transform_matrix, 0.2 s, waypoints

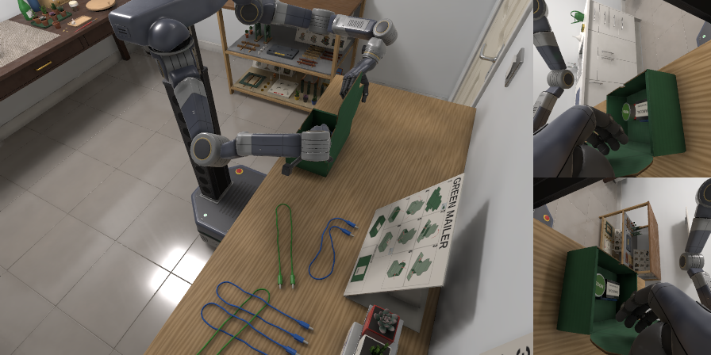R 562 -167 143, 36 44 -82, -77 64 1, 42, tips 15 18 124, 21 75 125, 4 75 125, -12 76 122, -27 77 110. L 562 119 144, 37 -44 -82, 76 64 0, 41, tips 15 -18 124, 21 -75 125, 4 -75 125, -12 -76 122, -27 -78 109. Base. Camera 756 -826 848, -34 54 -77, 88 48 -5
right matrix: -0.527 -0.768 0.365 0.562 -0.626 0.641 0.445 -0.167 -0.575 0.006 -0.818 0.143; gripper: 0.042; thumb: 0.015 0.018 0.124; index: 0.021 0.075 0.125; middle: 0.004 0.075 0.125; ring: -0.012 0.076 0.122; little: -0.027 0.077 0.110
left matrix: -0.530 0.765 0.367 0.562 0.626 0.644 -0.439 0.119 -0.572 -0.003 -0.820 0.144; gripper: 0.041; thumb: 0.015 -0.018 0.124; index: 0.021 -0.075 0.125; middle: 0.004 -0.075 0.125; ring: -0.012 -0.076 0.122; little: -0.027 -0.078 0.109
base: 0.000 0.000 0.000

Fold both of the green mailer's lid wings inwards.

right matrix: -0.620 -0.652 0.437 0.558 -0.534 0.759 0.373 -0.164 -0.575 -0.002 -0.818 0.142; ring: -0.012 0.075 0.122
left matrix: -0.624 0.648 0.437 0.558 0.534 0.762 -0.367 0.115 -0.570 0.005 -0.821 0.143; middle: 0.004 -0.074 0.125
